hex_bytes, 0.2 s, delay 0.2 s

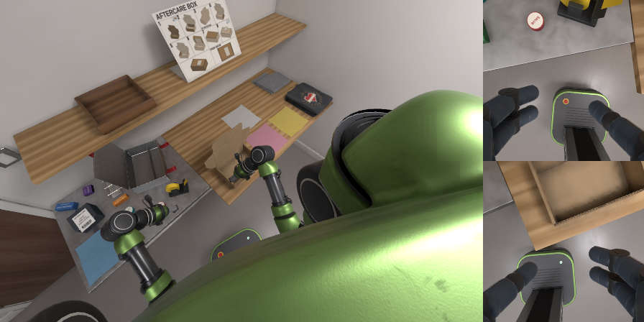R -1 744 331, -10 98 19, 87 0 49, 52, tips 0 -35 145, 12 34 146, -12 34 146. L -334 745 145, -10 98 19, 87 0 49, 51, tips 0 35 146, 12 -33 147, -12 -33 147. Base. Head -29 61. Camera 1028, 0 87 49, 100 0 0

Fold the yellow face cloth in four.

7FD80680080080080094E8008008008008008008008008007FE8067FD80080080096D8008008008008008008008008008236E780F800800
